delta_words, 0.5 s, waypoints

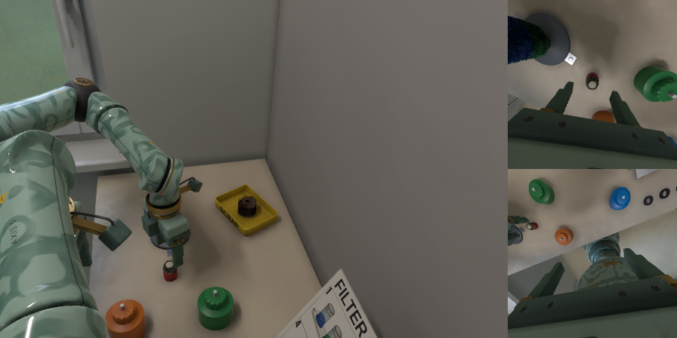R -223 485 339, 0 100 0, 8 0 -100, 110. L -153 698 609, 0 100 -1, 61 0 -80, 68. Base. Camera 786, 3 61 79, 100 -5 0

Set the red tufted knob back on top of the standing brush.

R right 0 L left 2 down 71 near 2 tipaway 0 B500500500
